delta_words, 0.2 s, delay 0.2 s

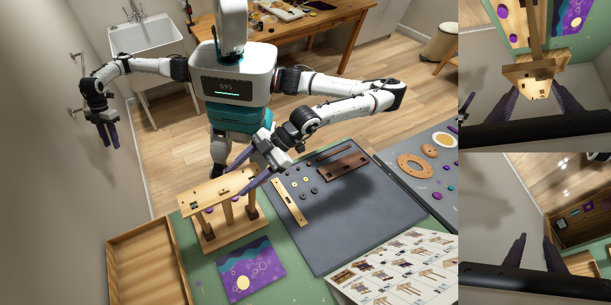R -575 705 584, -10 94 -33, 96 0 -28, 40. L -23 579 314, -72 62 -32, 41 0 -91, 76. Base. Camera 906, -7 81 59, 100 8 0

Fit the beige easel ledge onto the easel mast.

R right 0 tipaway 0 L down 10 tipaway 0 close 9 B500500500
